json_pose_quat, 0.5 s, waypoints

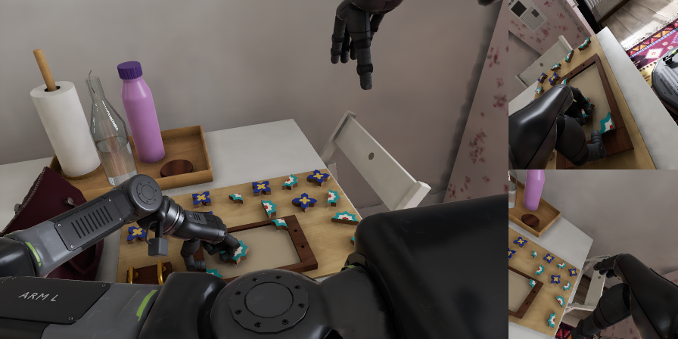R 436 22 409, 0 0 -100, 100 0 0, 96, tips 15 -12 123, 21 106 124, 4 106 125, -13 107 122, -28 104 102. L 414 284 43, 0 -2 -100, -21 98 -2, 16, tips 17 -25 107, 17 -69 108, 6 -43 74, -10 -40 66, -22 -39 57. Base. Camera -105 247 621, 82 -9 -57, -15 -99 -6
{"right": {"position": [0.436, 0.022, 0.409], "rotation": [0.001, 0.707, 0.707, -0.001], "gripper": 0.096, "thumb": [0.015, -0.012, 0.123], "index": [0.021, 0.106, 0.124], "middle": [0.004, 0.106, 0.125], "ring": [-0.013, 0.107, 0.122], "little": [-0.028, 0.104, 0.102]}, "left": {"position": [0.414, 0.284, 0.043], "rotation": [0.001, 0.104, -0.995, 0.010], "gripper": 0.016, "thumb": [0.017, -0.025, 0.107], "index": [0.017, -0.069, 0.108], "middle": [0.006, -0.043, 0.074], "ring": [-0.010, -0.040, 0.066], "little": [-0.022, -0.039, 0.057]}, "base": [0.000, 0.000, 0.000]}

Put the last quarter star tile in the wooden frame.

{"right": {"position": [0.437, 0.022, 0.409]}, "left": {"position": [0.512, 0.255, 0.043], "rotation": [0.001, 0.386, -0.922, 0.003], "thumb": [0.018, -0.026, 0.107], "index": [0.017, -0.068, 0.108], "ring": [-0.010, -0.040, 0.065], "little": [-0.022, -0.039, 0.060]}}
